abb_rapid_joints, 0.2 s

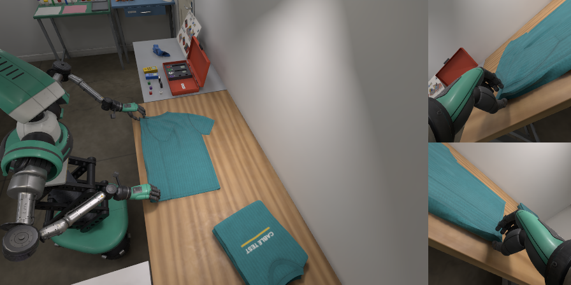R joints -48 83 30 134 5 -41 80, 469 -308 32, 36 0 -93, 93 0 36, 25, tips 15 27 125, 21 67 125, 4 67 125, -12 67 122, -28 70 109. L joints 64 90 -84 135 0 -46 89, 474 288 35, 38 2 -92, -92 1 -38, 26, tips 15 -27 125, 21 -67 125, 4 -67 125, -12 -68 122, -28 -70 109. Torso joints 203. Base. Camera 541 -955 1100, 23 63 -74, 95 -30 4
T_ROB_R: MoveAbsJ [-48.0,82.9,29.5,134.1,5.1,-41.1,80.0], vmax, fine, tool0;
T_ROB_R: g_MoveTo 25.0;
T_ROB_R: Set_thumb [14.7,26.9,124.8];
T_ROB_R: Set_index [21.3,67.0,125.4];
T_ROB_R: Set_middle [3.6,66.9,125.2];
T_ROB_R: Set_ring [-12.3,67.4,121.7];
T_ROB_R: Set_little [-27.7,69.6,109.2];
T_ROB_L: MoveAbsJ [64.2,89.9,-84.5,135.2,0.5,-45.8,88.7], vmax, fine, tool0;
T_ROB_L: g_MoveTo 25.6;
T_ROB_L: Set_thumb [14.6,-26.6,124.5];
T_ROB_L: Set_index [21.0,-67.0,125.5];
T_ROB_L: Set_middle [4.1,-67.4,125.3];
T_ROB_L: Set_ring [-12.2,-68.2,121.7];
T_ROB_L: Set_little [-27.9,-69.6,109.5];
Set_torso [203.4];
Set_base [0.0,0.0,0.0];

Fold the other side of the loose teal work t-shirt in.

T_ROB_R: MoveAbsJ [-48.0,82.8,29.7,134.1,5.4,-41.2,79.8], vmax, fine, tool0;
T_ROB_R: g_MoveTo 29.9;
T_ROB_R: Set_thumb [14.7,25.9,124.8];
T_ROB_R: Set_index [21.3,68.0,125.4];
T_ROB_R: Set_middle [3.6,67.9,125.2];
T_ROB_R: Set_ring [-12.3,68.4,121.7];
T_ROB_R: Set_little [-27.7,70.6,109.2];
T_ROB_L: MoveAbsJ [64.2,90.1,-84.4,135.5,0.7,-45.9,88.6], vmax, fine, tool0;
T_ROB_L: g_MoveTo 30.9;
T_ROB_L: Set_thumb [14.6,-24.6,124.5];
T_ROB_L: Set_index [21.0,-69.0,125.5];
T_ROB_L: Set_middle [4.1,-68.4,125.3];
T_ROB_L: Set_ring [-12.2,-69.2,121.7];
T_ROB_L: Set_little [-27.9,-70.6,109.5];
Set_base [-0.1,0.0,0.0];
